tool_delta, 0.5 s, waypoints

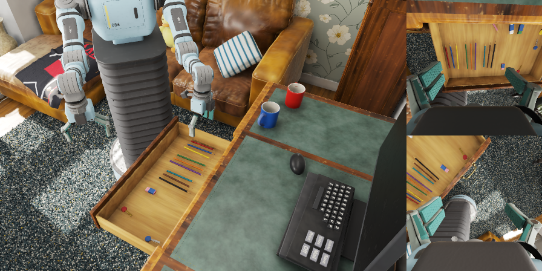R -406 813 788, 0 100 0, -96 0 -28, 120. L -14 874 898, -5 100 -8, -47 -9 -88, 120. Camera 1139, 0 72 70, 100 0 0

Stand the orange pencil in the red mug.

R501500624 L501488623
